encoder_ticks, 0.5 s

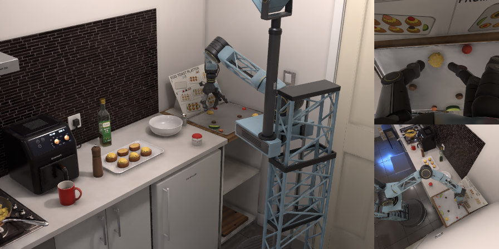R joints -20 66 -42 75 47 56 47, 870 -41 55, 0 0 -100, 22 -98 0, 56, tips 0 -41 176, 30 122 159, 0 38 178, -30 124 157. Torso joints 655. Camera -1778 1578 1354, 80 -43 -42, -48 -88 0
1816,2803,1570,2905,2588,2685,2578,56,0,-41,176,30,122,159,0,38,178,-30,124,157,655

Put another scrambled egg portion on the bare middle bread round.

1816,2805,1573,2908,2591,2676,2576,57,0,-42,176,30,125,156,0,38,178,-30,124,158,655
